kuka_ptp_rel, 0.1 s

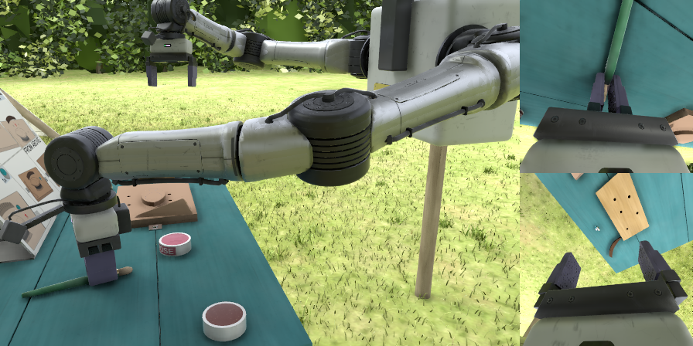R joints 91 51 -73 94 -85 101 -24, 555 -297 238, 6 13 -99, 92 -38 1, 94. L joints 77 22 -78 46 -103 87 37, 697 247 14, -2 -1 -100, 24 -97 0, 11. Torso joints 252. Base. Camera 601 846 330, -22 -93 -29, -97 24 -1

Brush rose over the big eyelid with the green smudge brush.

L: GRIP(0.0)
